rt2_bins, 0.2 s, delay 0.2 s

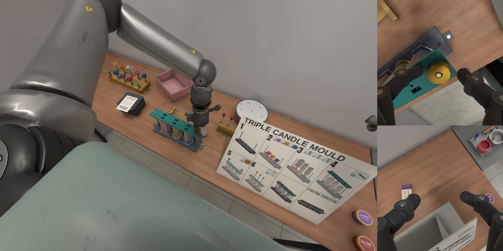R 602 -378 1133, 48 -33 -81, -49 -87 6, 52, tips 0 -36 145, 23 103 129, 0 34 146, -23 103 129. L 464 174 939, 0 0 -100, -65 -76 0, 45, tips 0 32 145, 23 -100 131, 0 -31 146, -23 -100 131. Base. Head 29 56. Camera 118 33 1533, 49 27 -83, 48 -88 0

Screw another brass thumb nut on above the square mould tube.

0 128 128 128 128 128 128 148 128 128 128 128 128 128 128 128 128 128 128 128 128 128 139 128 128 131 164 128 128 128 128 128 128 128 128 128 128 128 128 128 128 128 128 128
